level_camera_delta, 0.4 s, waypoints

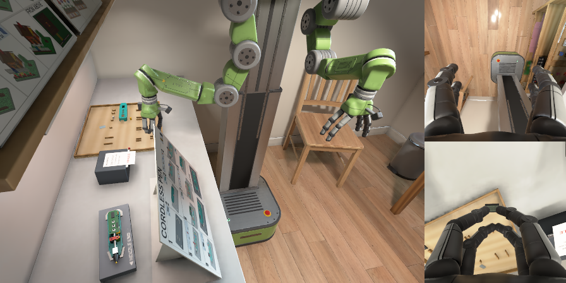R -226 641 846, 0 100 0, -19 0 -98, 10, tips 19 -17 147, 18 9 147, -18 6 147, -18 -6 147. L 504 496 689, 0 100 0, -98 0 -22, 126, tips 18 74 147, 18 -74 147, -18 -74 147, -18 74 147. Base. Camera 734, 3 63 78, 100 -5 0

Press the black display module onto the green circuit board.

R500500501500500500491t500507497i500491496m500490495r500510495 L500499501500500500500 B544500500
